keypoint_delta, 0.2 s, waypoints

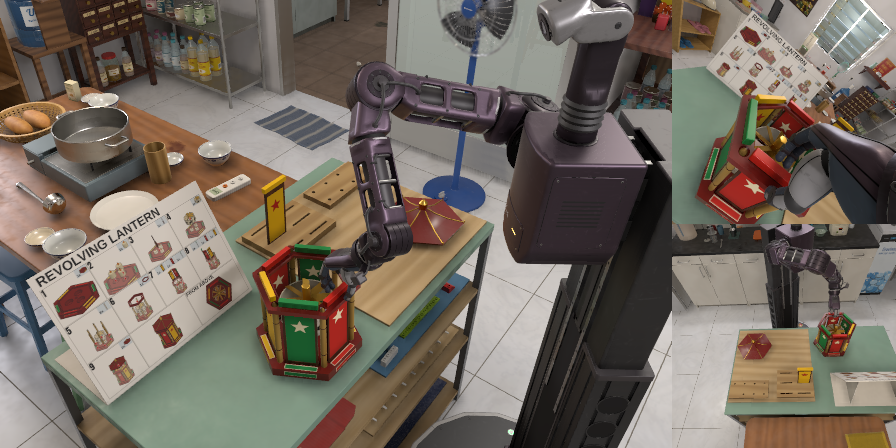R 0 842 852, -4 100 -2, -78 -2 63, 30, tips 13 17 104, 20 59 105, 6 60 105, -8 34 53, -18 33 49. Base. Camera 1049, 0 62 78, 100 0 0

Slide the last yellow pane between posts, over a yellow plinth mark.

R500500500497500503504500497t500502500i500500500m500500500r499500502l500500501
